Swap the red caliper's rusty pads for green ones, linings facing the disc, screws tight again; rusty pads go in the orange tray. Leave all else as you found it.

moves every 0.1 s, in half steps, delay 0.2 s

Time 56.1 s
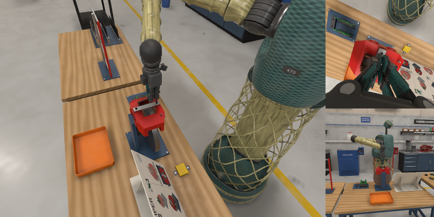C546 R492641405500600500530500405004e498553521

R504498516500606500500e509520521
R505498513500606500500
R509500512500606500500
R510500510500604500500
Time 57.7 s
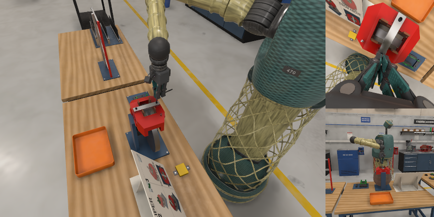C546 R499641409500600500453500588004e500557526

R501500485500602500500
R499498486500602500500
R497498486500594500500
R498500490500572500500
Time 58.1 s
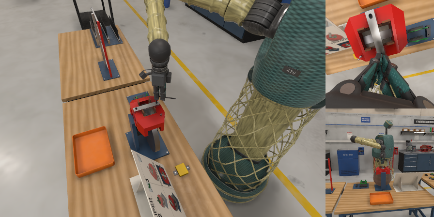C546 R500641405500600500526500597004e499554522

R499502494500548502500
R499502496500524502500
R500502498
hold
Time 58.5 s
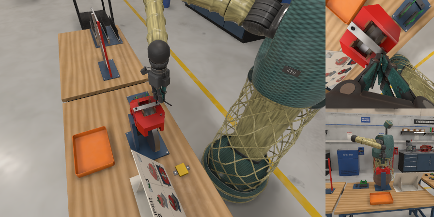C546 R499642404499600500567501574004e497552519

hold
R502500500500500498500
R502502500
R502506500
